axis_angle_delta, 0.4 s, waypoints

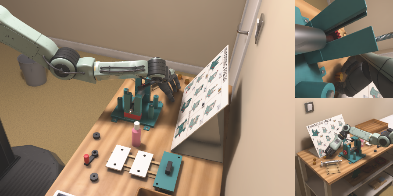R 774 333 29, 47 17 -87, -35 94 0, 41, tips 27 27 149, 28 85 150, 6 88 150, -16 89 145. Camera 938 -666 774, -22 76 -61, 95 31 5

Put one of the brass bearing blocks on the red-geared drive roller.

position: 0.0 0.0 0.0; gripper: 2.9; thumb: 0.0 1.0 0.1; index: 0.0 -0.7 0.0; middle: 0.1 0.1 0.0; ring: 0.0 0.0 0.0
